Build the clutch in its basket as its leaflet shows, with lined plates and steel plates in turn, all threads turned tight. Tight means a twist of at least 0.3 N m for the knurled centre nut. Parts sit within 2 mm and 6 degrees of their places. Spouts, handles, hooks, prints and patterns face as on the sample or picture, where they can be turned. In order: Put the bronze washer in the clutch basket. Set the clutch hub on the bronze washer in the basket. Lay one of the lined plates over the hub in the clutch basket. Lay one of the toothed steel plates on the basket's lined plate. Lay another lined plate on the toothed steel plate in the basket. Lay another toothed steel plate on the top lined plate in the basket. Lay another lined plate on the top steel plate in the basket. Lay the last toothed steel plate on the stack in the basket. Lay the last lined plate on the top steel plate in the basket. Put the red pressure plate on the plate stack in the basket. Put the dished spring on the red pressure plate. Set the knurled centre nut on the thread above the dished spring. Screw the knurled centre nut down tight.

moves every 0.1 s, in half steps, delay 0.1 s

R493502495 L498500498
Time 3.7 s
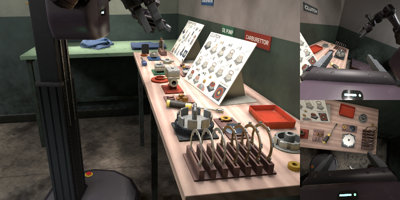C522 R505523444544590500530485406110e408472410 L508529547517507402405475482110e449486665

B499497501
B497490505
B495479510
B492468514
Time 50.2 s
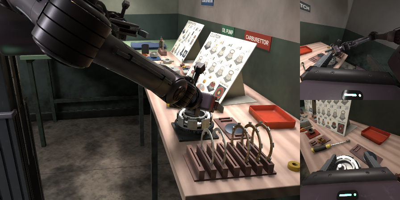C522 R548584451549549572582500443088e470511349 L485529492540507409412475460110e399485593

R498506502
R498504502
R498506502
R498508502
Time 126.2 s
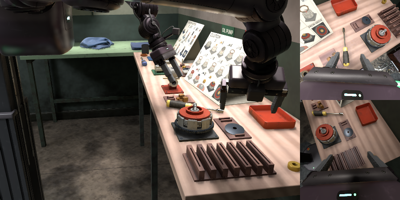C522 R563566403511584553598500479110e478492353 L527573493548584475454500411066e462487575

R503522542
R508534562 L498502502
R509542574
R511548580
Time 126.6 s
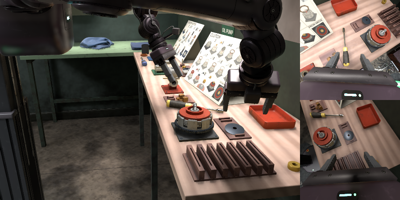C522 R565571413511584553598500479081e481494356 L527573493548584475454500411066e462487575

R509552578
R507554574
R508554568
R506546558
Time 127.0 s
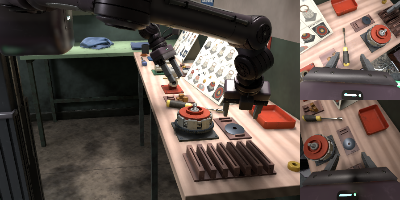C522 R568583430511584553598500479072e489500365 L527573493548584475454500411066e462487575

R503534542
R497518522
R494506506
hold
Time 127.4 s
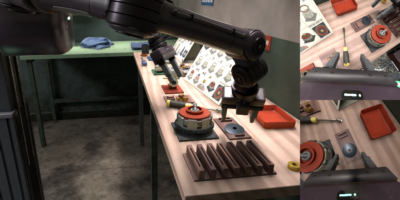C522 R569590438511584552598500479072e492504372 L527573494548584475454500411066e462487575

hold
R496512508504500500500
R497526518510500500500
R497536524514500500500
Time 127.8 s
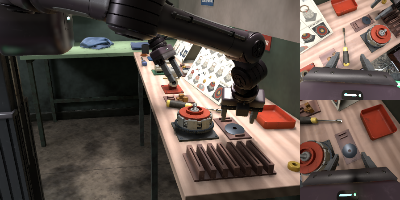C522 R569591439511583555598501479072e492505373 L527573493548584475454500411066e462487575

R499540526516502501500
R497536524512502500500
R495526522508500500500
R493516516
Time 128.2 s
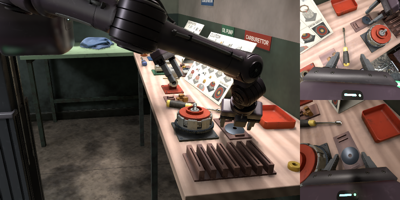C522 R570599444511577562598503479072e493511377 L527573493548584475454500411066e462487575

R494512510500500500460
R496506504500500500460
R496502500500500500460
hold
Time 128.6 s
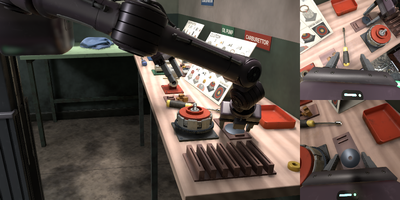C522 R570601446511577563598503479066e494513380 L527573493548584475454500411066e462487575

R494500500500500500460
R494500500500500500490
R494500500500500500490
R492500500500500500490
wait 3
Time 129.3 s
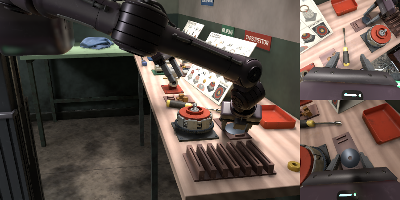C522 R571601446511577563598504479061e494513380 L527573493548584475454500411066e462487575

hold
R494492500
R494482500500502500500
R490464500498506500500
R482450501496512502500
R468440503494526504500
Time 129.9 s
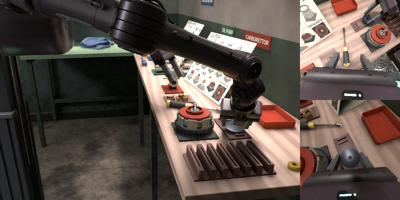C522 R570597446512577563597503477061e493511377 L527573493548584475454500411066e462487575

R450436502492540506500
R434434504490552504500e462504447
R422440505490560502500e464504455
R414456505494564500500e475502473
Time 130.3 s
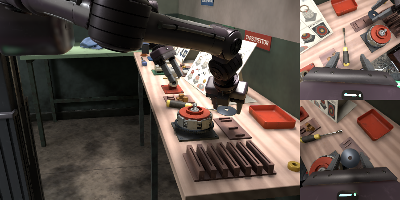C522 R561583446527581552586504450061e484509362 L527573493548584475454500411066e462487575

R412466507496564498500
R422482505498552498500
R440494504500540498500
R466502503500524498500
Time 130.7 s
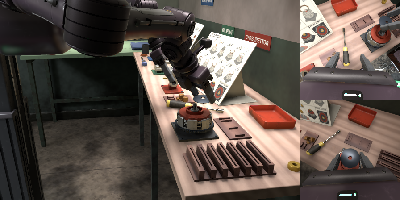C522 R543575447547582532556500417061e478508355 L527573493548584475454500411066e462487575

R486502504
hold
hold
hold
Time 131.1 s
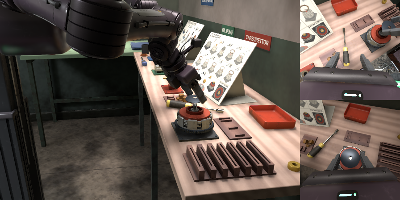C522 R539575447551582527547500411061e479509356 L527573493548584475454500411066e462487575

R496502498
R494504498
R492508498498500500500
R492508498
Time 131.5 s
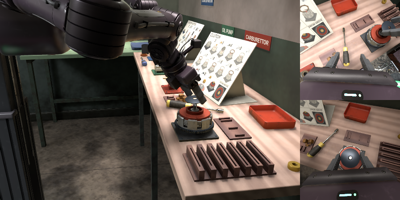C522 R538576447551582527547500412061e478510356 L527573493548584475454500411066e462487575

R494510498
R496510500
R498510500
R498510500498500500500
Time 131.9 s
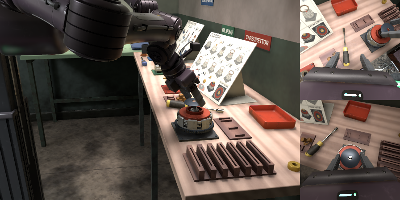C522 R538578447551582526547499412061e478510356 L527573493548584475454500411066e462487575

R496510500
R496512500
R496512500
R496500500500500500500
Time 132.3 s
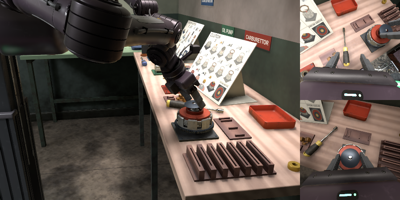C522 R538580447551582526546499411061e478511356 L527573493548584475454500411066e462487575

R496500500500500502500
hold
hold
hold
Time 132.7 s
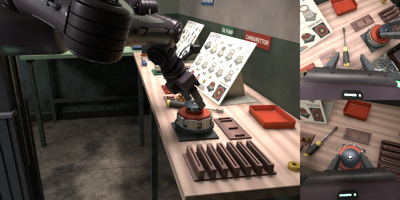C522 R538580447551582526546499411061e478511356 L527573493548584475454500411066e462487575

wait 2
R498498500
R498496500
R500496500
R502496502
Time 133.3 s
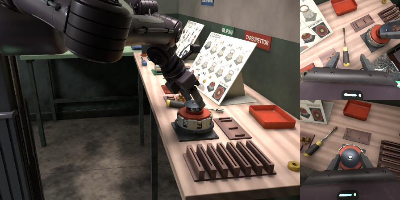C522 R538579447551582526546499411061e478511356 L527573493548584475454500411066e462487575

R500498502
R498502500
R496506500
R498508500
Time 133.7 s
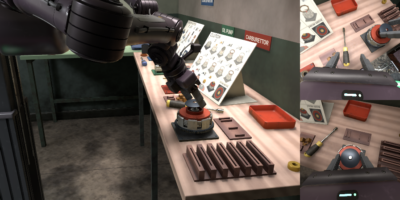C522 R538579447551582526547499411061e479511357 L527573493548584475454500411066e462487575

R498508500
R496510500
R494510498498500500500
R494510498
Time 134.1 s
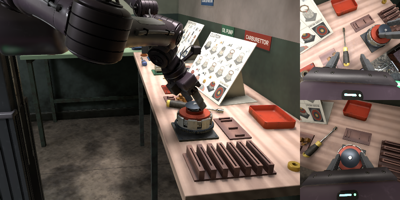C522 R539581447551582526546499411061e478512357 L527573493548584475454500411066e462487575

R494510500
R494508500
R494506500
R494504500500500500510
